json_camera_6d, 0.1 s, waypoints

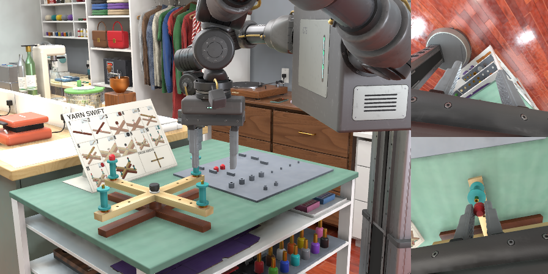R -34 29 1639, 2 97 24, 77 14 -62, 18. L 16 45 922, 2 97 24, -99 -2 16, 60. Base. Camera 600, -1 -97 -24
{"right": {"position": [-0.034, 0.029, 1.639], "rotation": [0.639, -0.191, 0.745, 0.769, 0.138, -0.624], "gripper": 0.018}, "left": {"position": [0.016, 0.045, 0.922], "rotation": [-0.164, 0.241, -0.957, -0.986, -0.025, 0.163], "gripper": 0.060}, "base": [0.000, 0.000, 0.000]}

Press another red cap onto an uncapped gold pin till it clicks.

{"right": {"position": [-0.043, 0.034, 1.637], "rotation": [0.645, -0.193, 0.740, 0.764, 0.148, -0.627], "gripper": 0.000}, "left": {"position": [0.017, 0.045, 0.922], "rotation": [-0.167, 0.244, -0.955, -0.986, -0.021, 0.167], "gripper": 0.060}, "base": [0.000, 0.000, 0.000]}
